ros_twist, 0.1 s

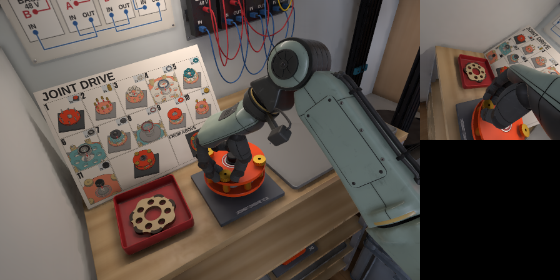R 499 93 112, 0 0 -100, 74 68 0, 18, tips 20 36 148, 30 72 149, 7 74 149, -13 48 76. Base. Camera 155 265 504, 72 -31 -62, -48 -87 -11

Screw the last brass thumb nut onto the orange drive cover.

twist: {linear: {x: -0.002, y: 0.002, z: 0.010}, angular: {x: 0.00, y: 0.00, z: -0.70}}
gripper: {position: 0.003}
thumb: {thumb_x: -0.007, thumb_y: 0.023, thumb_z: -0.021}
index: {index_x: 0.005, index_y: -0.016, index_z: -0.015}
middle: {middle_x: 0.003, middle_y: -0.012, middle_z: -0.012}
ring: {ring_x: 0.000, ring_y: 0.000, ring_z: -0.013}
cmd_vel: {linear: {x: 0.000, y: 0.000}, angular: {z: 0.00}}
